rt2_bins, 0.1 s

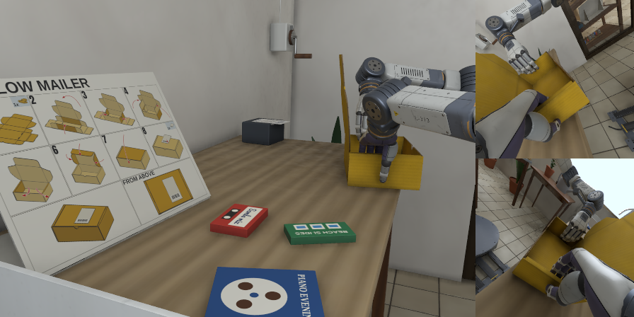R 608 -133 844, -2 6 -100, -21 97 7, 13, tips 15 32 124, 21 62 125, 4 59 125, -12 60 122, -27 62 109. L 558 110 807, 1 -7 -100, -17 98 -7, 5, tips 16 -47 121, 21 -66 125, 4 -67 125, -12 -66 121, -27 -67 109. Base. Camera 484 1091 1079, 40 -89 -24, -91 -41 0

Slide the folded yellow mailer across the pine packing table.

0 128 128 128 128 128 128 240 128 128 128 128 127 128 128 127 128 128 127 128 128 127 128 128 128 128 128 128 128 255 128 128 128 128 127 129 128 128 128 128 128 128 128 128 128 128 128 128
